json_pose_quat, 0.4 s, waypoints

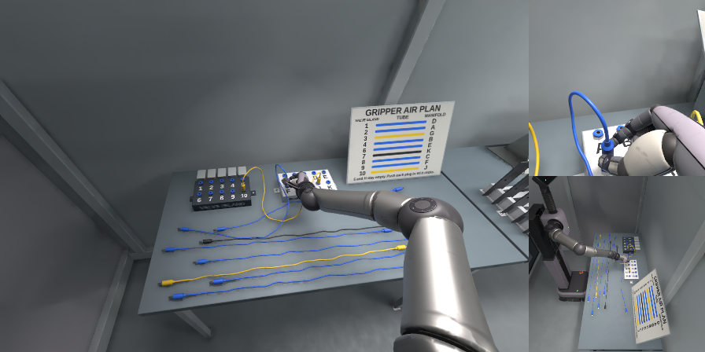R 673 -160 76, 52 50 -69, 76 -64 10, 2, tips 11 29 104, 13 49 105, 6 38 53, -9 36 47. Base. Camera 130 -10 678, 69 -7 -72, -11 -99 0
{"arm": {"position": [0.673, -0.160, 0.076], "rotation": [0.121, -0.825, -0.406, -0.373], "gripper": 0.002, "thumb": [0.011, 0.029, 0.104], "index": [0.013, 0.049, 0.105], "middle": [0.006, 0.038, 0.053], "ring": [-0.009, 0.036, 0.047]}, "base": [0.000, 0.000, 0.000]}

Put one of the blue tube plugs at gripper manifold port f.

{"arm": {"position": [0.671, -0.160, 0.068], "rotation": [0.121, -0.827, -0.406, -0.371], "gripper": 0.000, "thumb": [0.015, 0.052, 0.095], "index": [0.017, 0.029, 0.096]}}
